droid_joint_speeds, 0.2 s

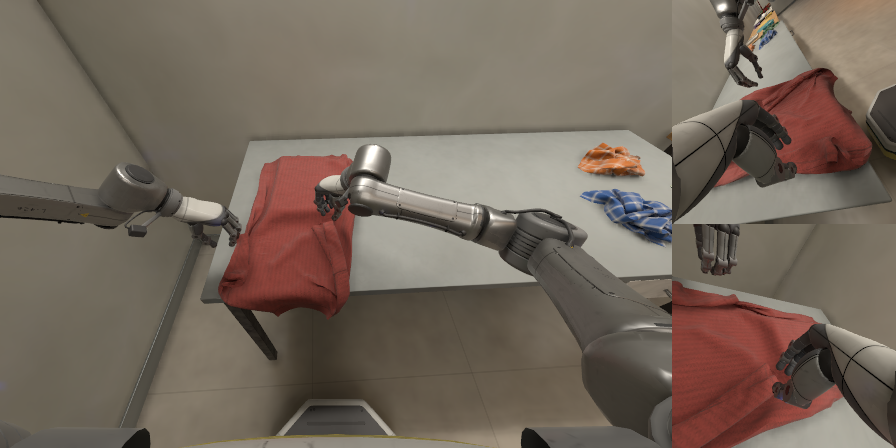R joints 55 33 -61 107 45 -66 33, 630 18 922, 0 0 -100, 68 73 -1, 20, tips 16 34 133, 25 70 135, 6 71 135, -11 70 132. L joints 86 79 -126 103 -19 25 82, 538 304 909, 0 0 -100, -28 96 0, 29, tips 15 -29 134, 25 -74 135, 7 -74 136, -11 -75 131. Torso joints 749. Base. Head 0 49. Camera 134 2 1445, 66 0 -75, 0 -100 0

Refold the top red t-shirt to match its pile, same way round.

[0.11, -0.05, -0.09, -0.29, 0.40, 0.35, -0.71, 0.80, -0.003, -0.023, 0.005, 0.000, 0.004, 0.002, -0.003, 0.015, 0.004, 0.000, 0.000, 0.000, -0.10, 0.05, 0.03, 0.08, -0.05, -0.02, -0.12, 0.71, 0.000, 0.000, 0.000, 0.000, 0.000, 0.000, 0.000, 0.000, 0.000, 0.000, 0.000, 0.000, 0.000, 0.000, 0.000, 0.00, 0.00, 0.00]
